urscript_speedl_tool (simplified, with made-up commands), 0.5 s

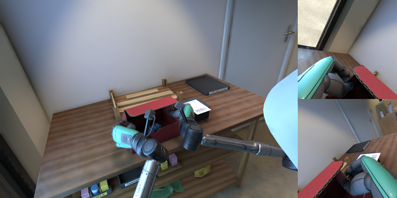R 63 388 599, -57 32 75, 76 -14 64, 2, tips 15 38 124, 21 57 126, 4 53 125, -12 58 121, -23 50 109. L -132 387 522, -8 32 94, 99 15 3, 2, tips 16 -35 124, 22 -52 126, 4 -52 124, -12 -54 121, -27 -51 109. Base. Camera 507, -5 48 88, 100 10 0

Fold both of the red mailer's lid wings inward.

right: speedl(in_tool([0.003, 0.009, -0.013, 0.01, -0.02, -0.03]), a=5)
right: rq_move(201)
right: set_thumb([0.001, -0.017, 0.000])
right: set_index([0.000, 0.018, -0.001])
right: set_middle([0.000, 0.024, 0.000])
right: set_ring([0.001, 0.020, -0.001])
right: set_little([-0.004, 0.030, 0.002])
left: speedl(in_tool([0.000, 0.000, 0.000, 0.00, 0.00, 0.00]), a=5)
left: rq_move(254)
left: set_thumb([-0.001, 0.001, 0.002])
left: set_index([-0.001, -0.003, 0.001])
left: set_middle([0.000, -0.003, 0.001])
left: set_ring([0.000, 0.000, 0.000])
left: set_little([0.000, 0.000, 0.000])
set_base([0.000, 0.000, 0.000])
